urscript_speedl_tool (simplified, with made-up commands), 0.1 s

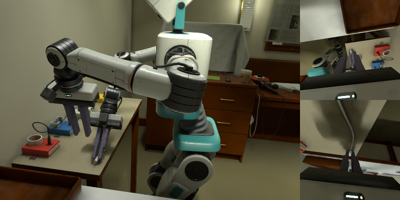R -174 503 760, -11 71 -70, 99 0 -16, 11. L -192 340 646, 5 95 30, -99 0 15, 26. Base. Camera 527, 2 34 94, 100 -5 0

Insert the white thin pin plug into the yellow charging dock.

right: speedl(in_tool([-0.031, -0.020, -0.144, 0.05, -0.01, 0.39]), a=5)
right: rq_move(255)
left: speedl(in_tool([0.000, 0.000, 0.000, 0.00, 0.00, 0.00]), a=5)
left: rq_move(204)
set_base([0.000, 0.000, 0.00])
